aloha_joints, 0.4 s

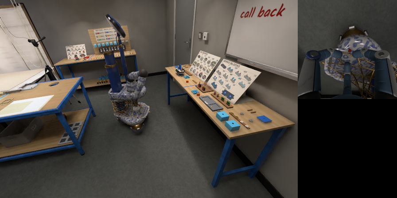R joints 37 61 -28 136 105 28 30, 159 -221 379, -2 11 -99, -98 20 5, 28, tips 0 -22 133, 19 11 133, -19 11 133. Torso joints 230. Base. Camera 665 -1417 1392, -23 82 -53, 97 21 -9
[0.654, 1.070, -0.484, 2.374, 1.832, 0.487, 0.526, 0.20, 0.000, -0.022, 0.133, 0.019, 0.011, 0.133, -0.019, 0.011, 0.133, 0.230, 0.000, 0.000, 0.000]

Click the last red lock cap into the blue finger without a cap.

[0.659, 1.112, -0.479, 2.382, 1.925, 0.515, 0.495, 0.20, 0.000, -0.022, 0.133, 0.019, 0.010, 0.133, -0.019, 0.011, 0.133, 0.230, 0.000, 0.000, 0.000]
